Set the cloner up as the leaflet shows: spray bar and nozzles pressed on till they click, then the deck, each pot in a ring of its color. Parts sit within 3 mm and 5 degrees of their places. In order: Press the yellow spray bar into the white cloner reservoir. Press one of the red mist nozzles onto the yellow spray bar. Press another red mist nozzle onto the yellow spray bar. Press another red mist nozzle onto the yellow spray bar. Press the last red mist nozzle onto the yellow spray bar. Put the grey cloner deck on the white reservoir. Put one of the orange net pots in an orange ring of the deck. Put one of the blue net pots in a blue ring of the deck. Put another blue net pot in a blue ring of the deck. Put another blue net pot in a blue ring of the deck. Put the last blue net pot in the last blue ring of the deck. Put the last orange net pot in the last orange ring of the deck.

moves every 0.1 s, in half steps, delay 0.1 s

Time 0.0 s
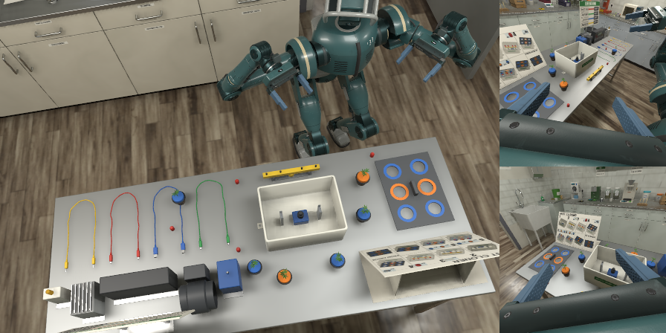C564 R516804460558530424425483436110e449853511 L618815493433544440436508576110e691855542

hold
R500498500 L500498500
R500490500e500490500 L500490500e500490500
R500480500e500480500 L500480500e500480500
R500470500e502470498 L500470500e500470500
R500462500e500462500 L500462500e500462500
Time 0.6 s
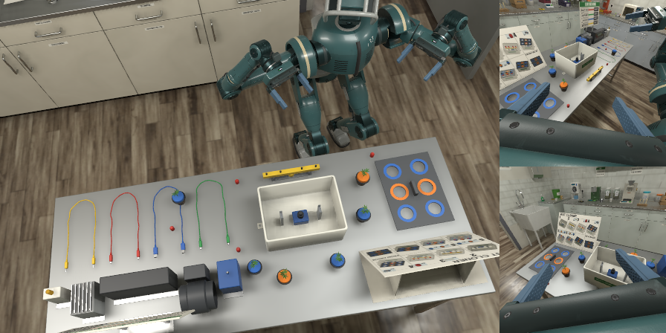C564 R516801460558530424425483436110e449850511 L618813492433544440436508576110e691853542

R500452500e499452504 L500454500e500454498
R500444500e496440511 L500446500e497446496
R500450500e497448507 L500450500e500450498
R500458500e500458500 L500456500e500456500
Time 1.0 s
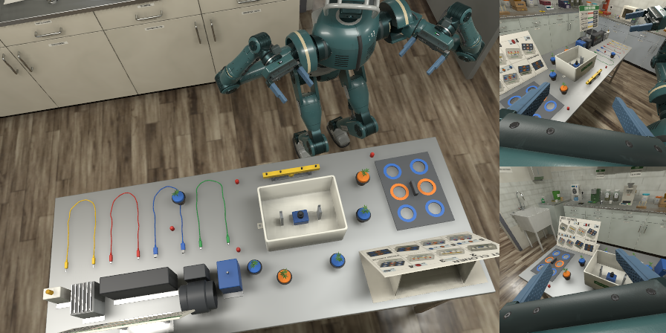C564 R516792460558530424425484436110e448840513 L618804492434544440436508576110e690844541

R500460500e502462498 L500460500e500460500
R500458500e500458500 L500458500e500458500
R500458500e500460500 L500458500e500460500
R500462500e502462498 L500462500e500462500
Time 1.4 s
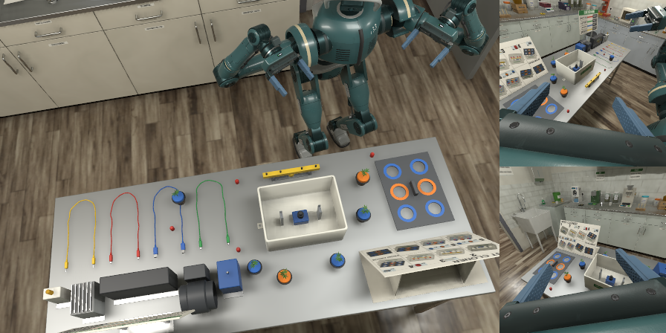C564 R516782460558530424425483436110e448831513 L618794493434544440436508576110e690834541

R500458500e500458500 L500458500e500460500
R500458500e500458500 L500458500e500458500
R500460500e500460498 L500460500e500460502
R500460500e500460500 L500460500e500460500
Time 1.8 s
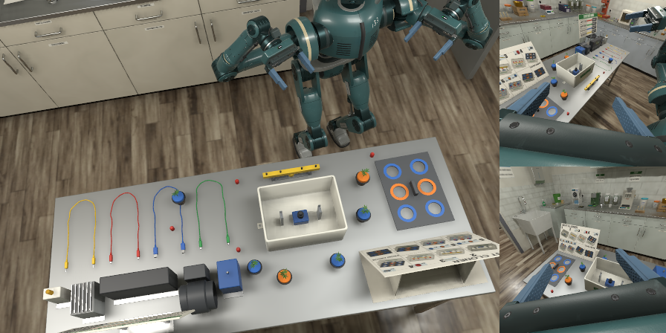C564 R516774460558530424425483436110e448822513 L618786493433544440436508576110e690826541

R500460500e500460500 L500460500e500460500
R500458500e500458502 L500458500e500458500
R500460500e500460500 L500460500e500460500
R500462500e502464498 L500462500e500462500
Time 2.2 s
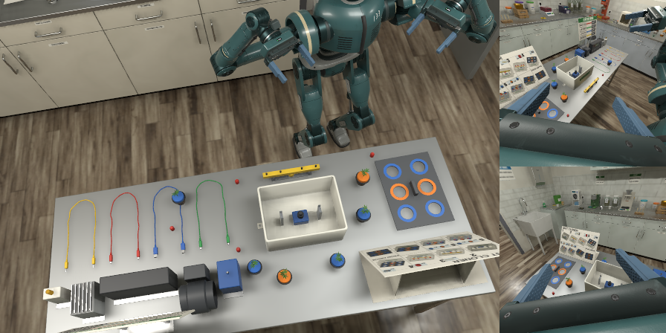C564 R516765460558530424425483436110e448814513 L618777493433544440436508576110e690817541

R500462500e502464498 L500462500e500462500
R500462500e500462498 L500462500e500462500
R500460500e500458502 L500460500e500460500
R500462500e500462500 L500462500e500462500
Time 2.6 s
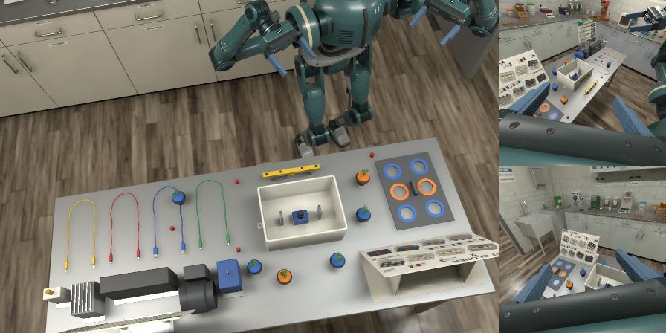C564 R516757460558530424425483436110e448806513 L618769493434544440436508576110e690809541

R500462500e500462500 L500462500e500460500
R500464500e500464498 L500462500e500462500
R500464500e502464498 L500464500e500462502
R500468500e503472493 L500468500e502468502
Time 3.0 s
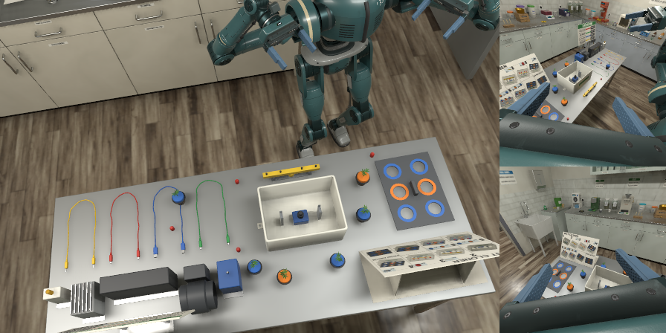C564 R516749460558530424425483436110e448797513 L618761493434544440436508576110e690801541

R500476500e504482489 L500478500e503476504
R500488500e503490493 L500488500
Re503496495
R500498500
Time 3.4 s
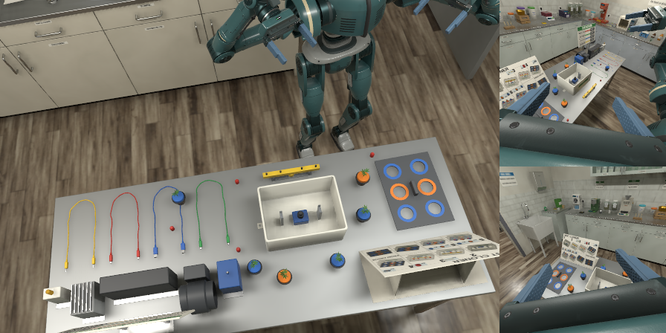C564 R516744460558530424425483436110e449793511 L618756493433544440436508576110e691796542

hold
hold
B501499499
B502496498
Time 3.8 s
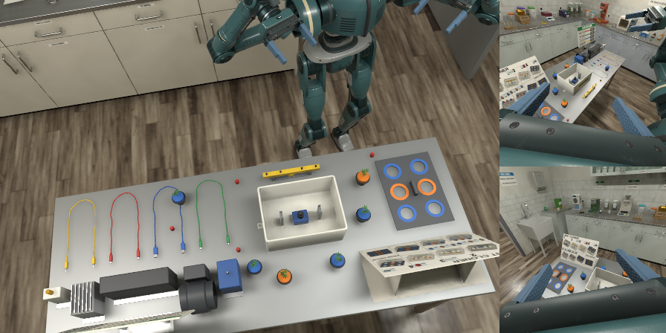C564 R516744460558530424425483436110e449793511 L618756493433544440436508576110e691796542

B505491496
B508485493
B511480490
B513476488
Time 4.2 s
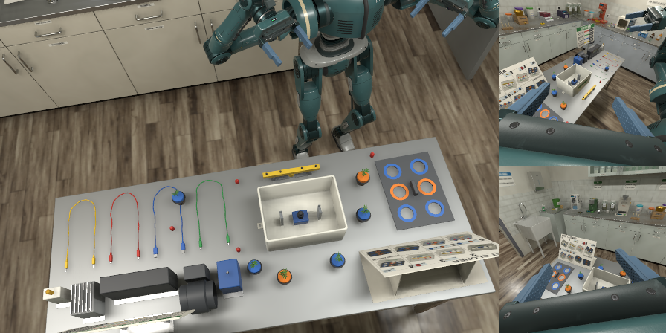C564 R511744457556530423424483437110e446793509 L613756488433544441437508577110e688796537

B515472487
B517469485
B519466484
B520464482
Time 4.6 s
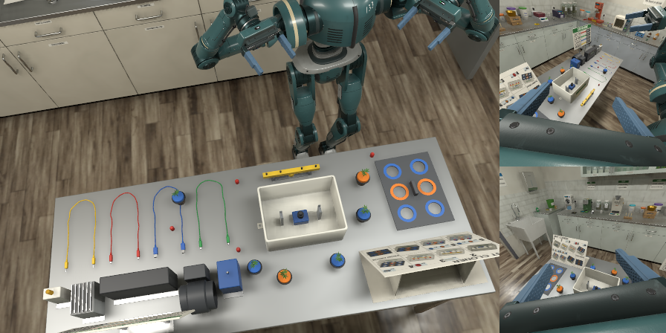C564 R498744449553530421421483441110e435793504 L601756476430544443440508580110e678796523

B521462482
B521461481
B521461481
B520462481
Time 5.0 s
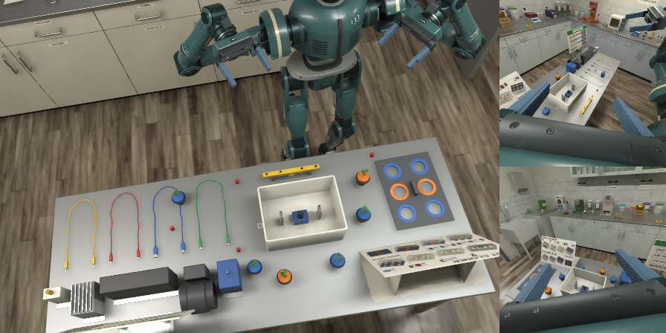C564 R479744439549530418418484445110e419793498 L583756460427544447445508583110e663796504

B520463482
B519466484
B517468485
B515471486
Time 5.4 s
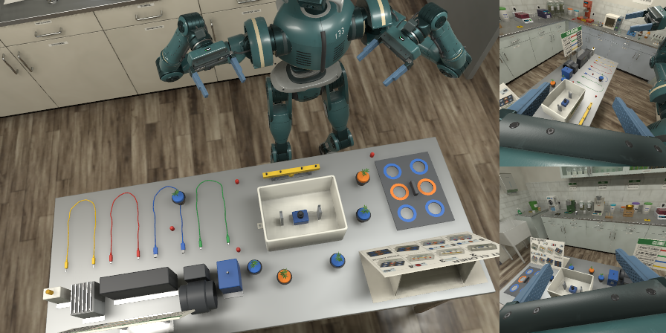C564 R460744431545530416415484449110e404793492 L566756447425544451449508586110e648796485

B514475487
B512479490
B509484492
B506489495
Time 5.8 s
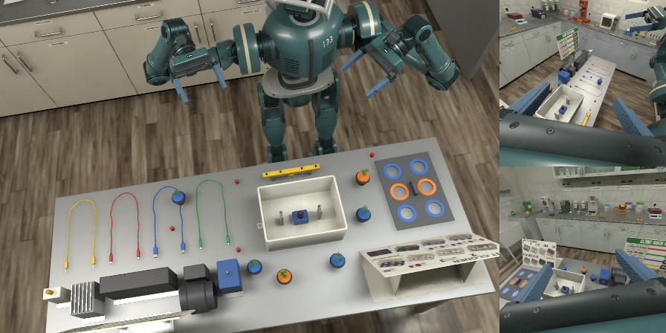C564 R448744426542530414414484452110e393793489 L554756438423544454452508587110e636796473

B504494497
hold
hold
hold
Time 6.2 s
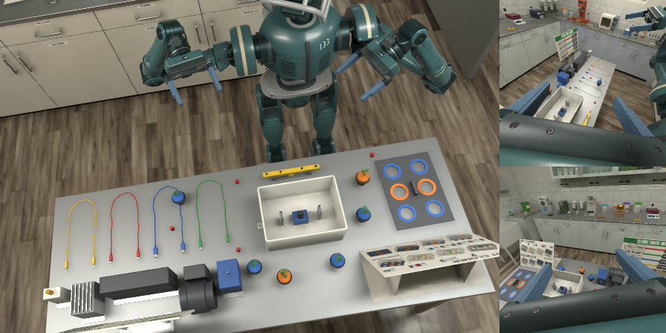C564 R445744425541530414413484453110e389793488 L551756436423544454453508588110e633796470

hold
hold
hold
hold
hold
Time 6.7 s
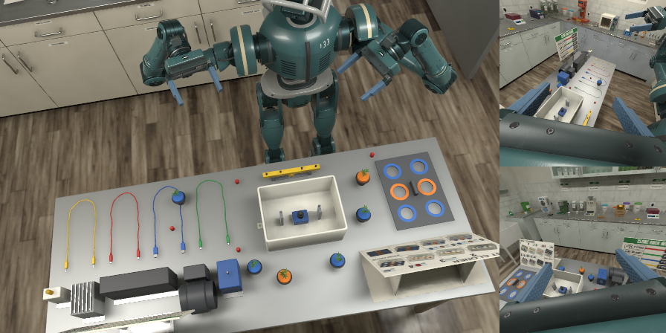C564 R445744425541530414413483453110e389793488 L551756436423544454453508588110e633796470

E507502
E529507
E559515
E583520
E587521
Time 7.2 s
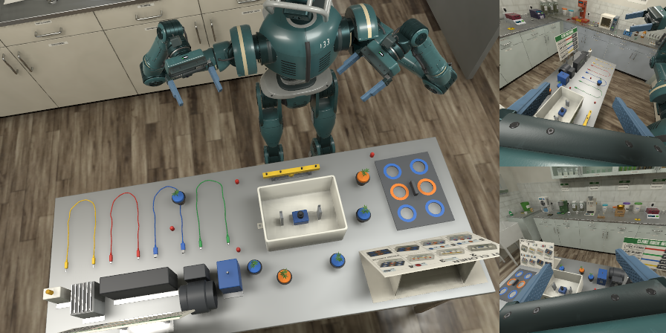C564 R445744425541530414413483453110e389793488 L551756436423544454453508588110e633796470

E567517
hold
hold
hold
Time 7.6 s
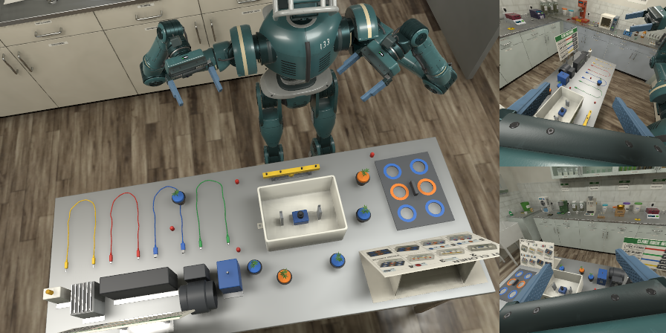C564 R445744425541530414413483453110e389793488 L551756436423544454453508588110e633796470

hold
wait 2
R500506500 L498504500
R502532496504502500500 L488530499502502496500
R503562490510502503500 L476560499504504492500
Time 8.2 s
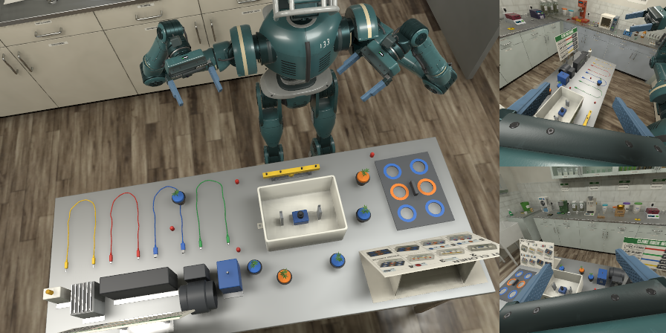C564 R445744425541530414413483453110e390794488 L551756436423544454453508588110e633796470

R503590486514502505500 L466586498505504490500
R505606486518502505500 L460600498505506488500
R505614486520504505500 L458606500507506486500
R503614486520504505500 L458606500507508484460
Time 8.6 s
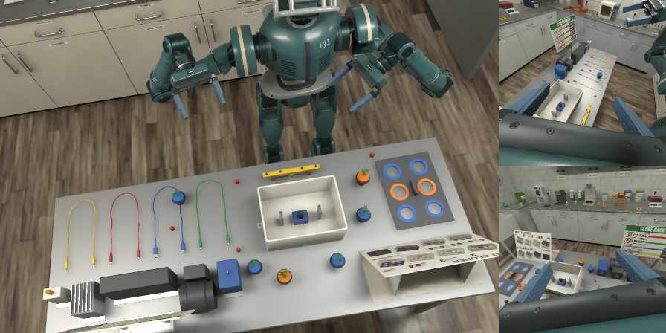C564 R446761422539538416413486453110e394808479 L545772436425551458456508589110e632803470

R503616486520502505500 L456606502507508484460
R503614486522502505460e517566527 L458606500507508482460
R503614488522502507460e512556541 L458608500509508482460
R501614490524504507460e514552541 L458608500509508482460
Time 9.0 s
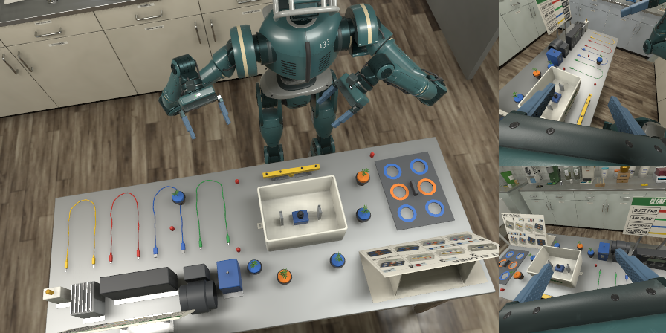C564 R447786419536551422413489453105e400826479 L536795436429561465462508592089e629812469

R500614492524504507460e507540548 L460606500509508482460
R500614494524504507460e503530552 L462606500509508480500
R500614498524504507460 L462606502509508480500
R502614500524506507465 L460606502507508480500
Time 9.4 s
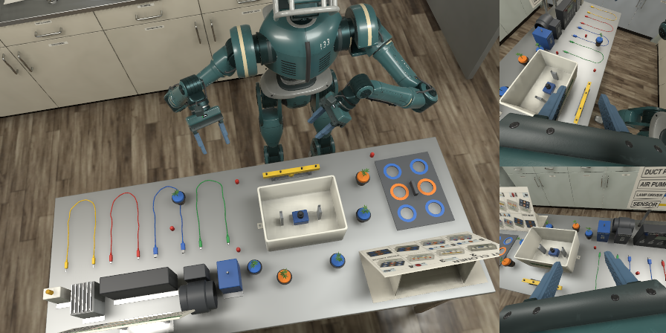C564 R447810417531566431412493453069e402835489 L527818436436572474469506595053e623819467

R502614502524506507500 L460606500507508482500
R504614508524506507500 L460606500507508482500
R503614512524508507500 L462604500507508484500
R505614516524508507500 L462606500507508484500
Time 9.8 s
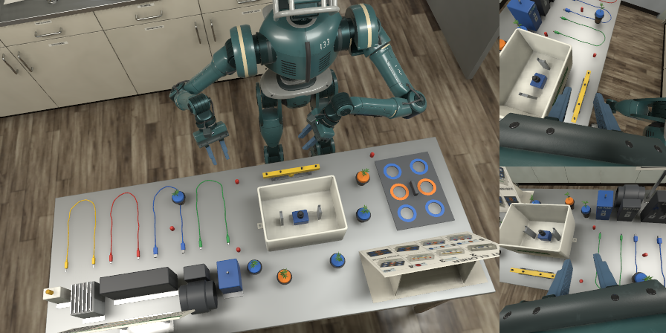C564 R447834417525578442410496456034e404841497 L519840436445581482475505597040e615826465

R505610520522508505500 L464606500507506484500
R507608526520508505500 L464606500507506486500
R506608530518510505500 L468606500507506488500
R508608535518508505500 L476602501505506488500
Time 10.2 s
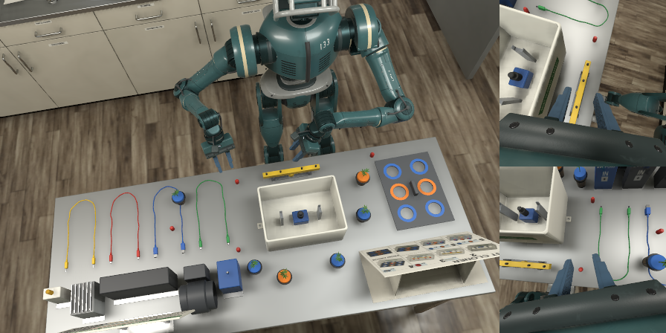C564 R448858421518587454408498461034e407845505 L511863436453588489481502598040e606833464

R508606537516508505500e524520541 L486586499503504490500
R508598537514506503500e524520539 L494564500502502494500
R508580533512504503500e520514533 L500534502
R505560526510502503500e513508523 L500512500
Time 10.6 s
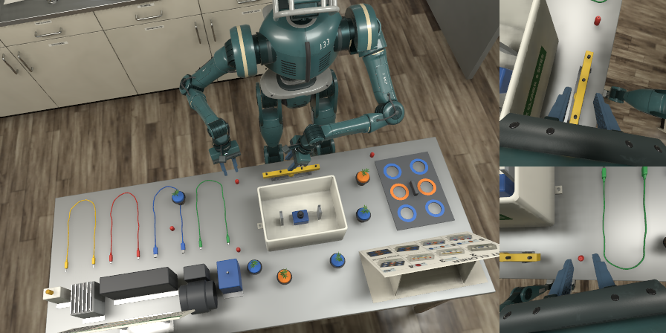C564 R450880428512592464406500466034e411849514 L507881436459591494484500599040e600838465

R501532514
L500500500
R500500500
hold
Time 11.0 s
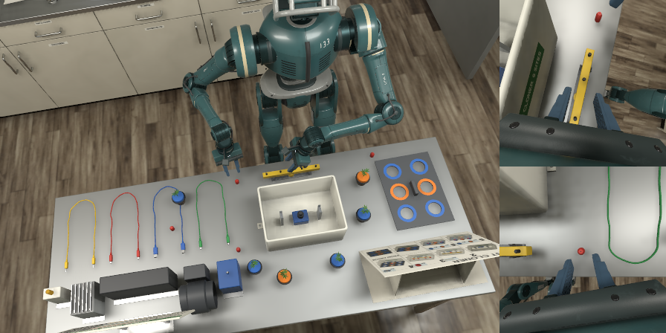C564 R451888432511594468406500467034e413850517 L507883436459591494484500599040e600839465

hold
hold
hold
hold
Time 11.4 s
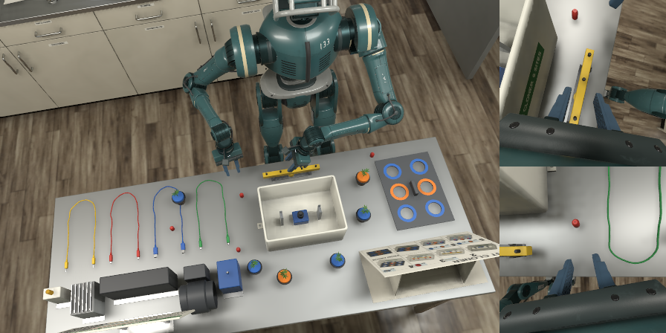C564 R451888432511594468406500467034e413850517 L507882436459591494484500599040e600838465

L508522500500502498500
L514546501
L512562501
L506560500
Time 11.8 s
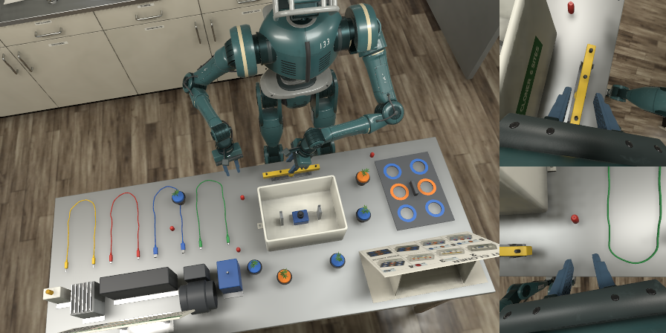C564 R451888432511594468406500467034e413850517 L508887436460592494485500599040e601840467

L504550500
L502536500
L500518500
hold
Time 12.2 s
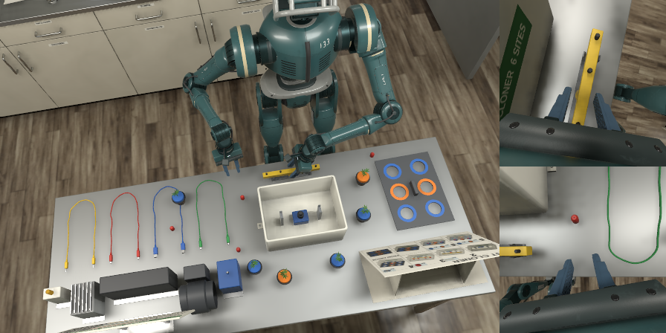C564 R451888432511594468406500467034e413850517 L509897436460592494485500599040e600843469

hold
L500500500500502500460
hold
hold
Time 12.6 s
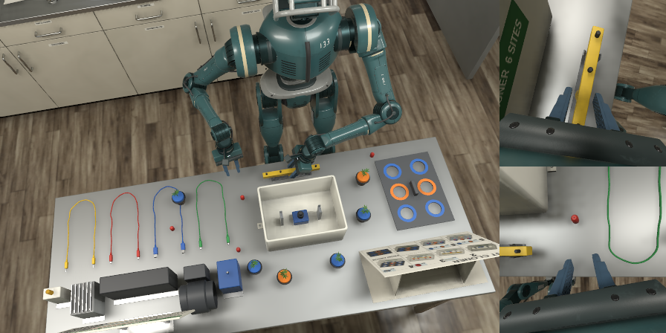C564 R451888432511594468406500467034e413850517 L509898436460592494486500599033e600843470

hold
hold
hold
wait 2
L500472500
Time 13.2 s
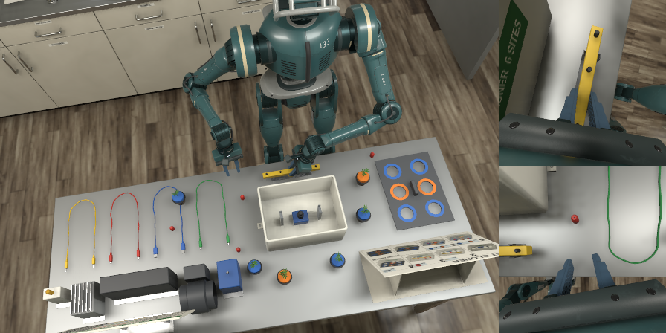C564 R451888432511594468406500467034e413850517 L509898436460592495486500599019e600843470

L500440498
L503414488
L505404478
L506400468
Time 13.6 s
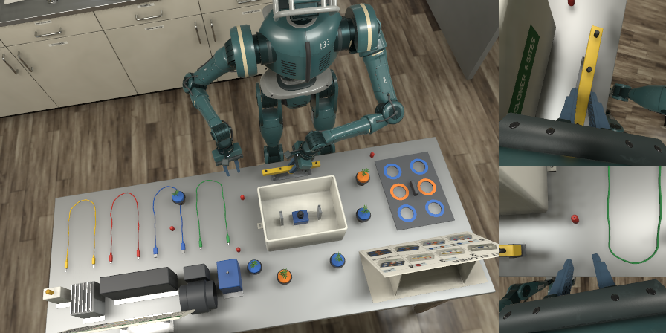C564 R451888432511594468406500467034e413850517 L510888435460591494486500599019e601840467

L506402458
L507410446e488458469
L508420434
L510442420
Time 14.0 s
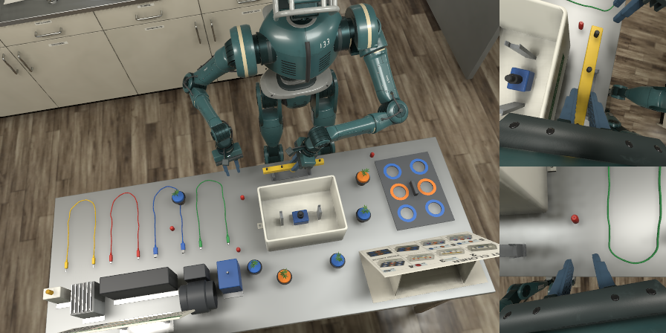C564 R451888432511594468406500467034e413850517 L511867427460592494486500599019e601830460

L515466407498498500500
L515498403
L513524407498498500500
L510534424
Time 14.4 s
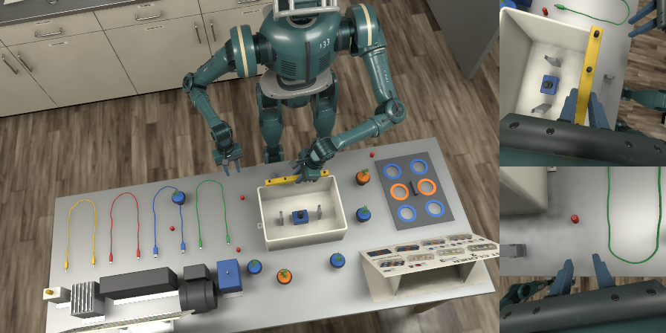C564 R451888432511594468406500467034e413850517 L514860409460592495486500599019e596823455

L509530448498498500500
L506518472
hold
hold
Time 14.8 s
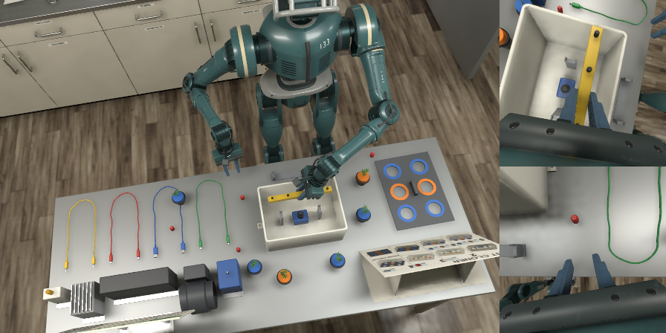C564 R451888432511594468406500467034e413850517 L516865397460592494485500599019e590822454

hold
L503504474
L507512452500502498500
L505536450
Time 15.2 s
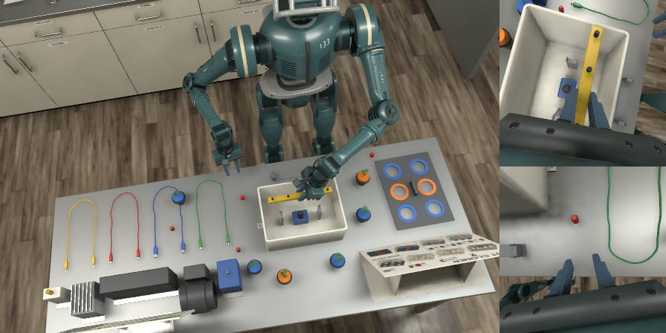C564 R451888432511594468406500467034e413850517 L516866395460592494485500599019e589821453

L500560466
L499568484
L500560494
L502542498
